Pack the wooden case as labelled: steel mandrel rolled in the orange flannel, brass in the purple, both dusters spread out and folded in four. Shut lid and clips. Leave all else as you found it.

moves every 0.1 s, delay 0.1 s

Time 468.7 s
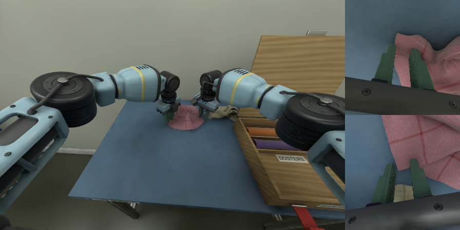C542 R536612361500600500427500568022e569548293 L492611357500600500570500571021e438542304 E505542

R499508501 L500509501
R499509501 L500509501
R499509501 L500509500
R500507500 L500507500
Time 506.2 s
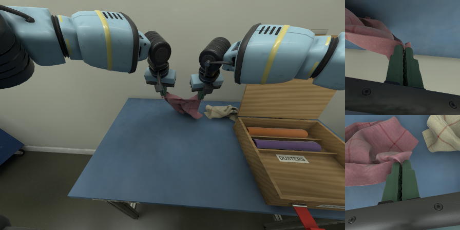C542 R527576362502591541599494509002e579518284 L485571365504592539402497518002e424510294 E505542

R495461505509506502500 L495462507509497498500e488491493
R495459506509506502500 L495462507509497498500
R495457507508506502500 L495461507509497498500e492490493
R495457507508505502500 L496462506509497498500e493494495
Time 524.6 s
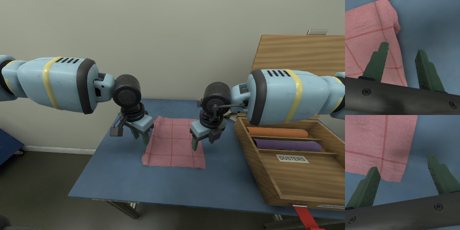C542 R526603315500600500588500547070e592530283 L465598319500600500418500557041e396525292 E505542

R500502511500483500500 L498499511500515500500
R500501511500482500505 L498499511500515500500
R500501510500482500500 L498498512500516500500
R500502510500483500504 L498498512500516500500e502500501
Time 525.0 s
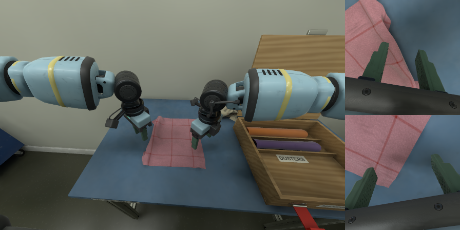C542 R526603319500600500575500566080e591532284 L464598323500600499431500572041e396526293 E505542

R500503511500483500500 L498499512500516500500e502500501
R500503511500483500504 L498499513501517500500e502503502
R500504512500483500500 L498499513500517500500e502503502
R500506512500482500505 L498499513500516500500
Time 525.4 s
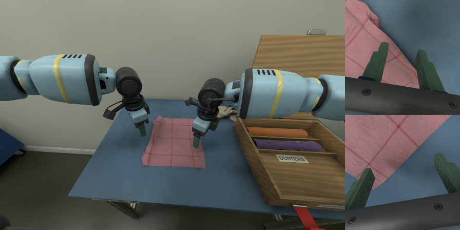C542 R526604324500600500556500583088e590534285 L464597329500600500451500587041e397527294 E505542

R500507512500482500500 L498499514500516500500
R500508512500483500504 L498499514500517500500
R500509511500483500500 L498499512500517500500
R501510509500483500503 L499499511500516499500
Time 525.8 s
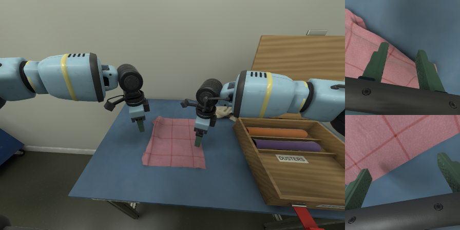C542 R525607329500600500532500595097e587537287 L463597335500600499474501597041e399529295 E505542

R501510506500483500500 L500499510501516499500
R500511503500485500500 L500500508501514500500
R500511501500491500500 L500500506500510500500
R500512500 L500500504500506500500e504497501
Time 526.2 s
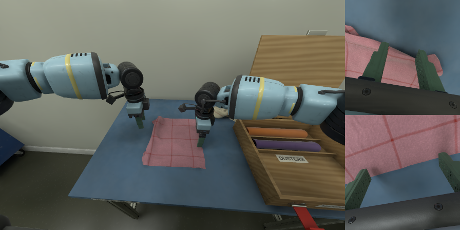C542 R526612332500600500507500600100e586541288 L462596339501600500498500600041e400531296 E505542

R500511500 L500500502500504500500e503498501
R500508500 L500499501e500500500
R500504500 L500500501500501500500e500500500
hold
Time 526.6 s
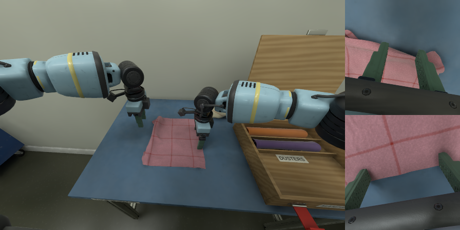C542 R526616332500600500505500600100e586543288 L462596340500600500504500600041e400531296 E505542

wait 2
R500502500
R500503500
R500505500
hold
R503506500
R505506499
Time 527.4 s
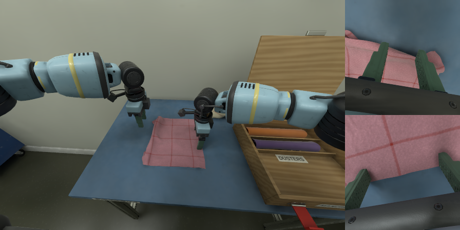C542 R526617332500600500505500600100e585544289 L463596341500600500505500600041e401531296 E505542

R509506499500501499500
R513506499
R515506499500501499500
R516506499500502500500
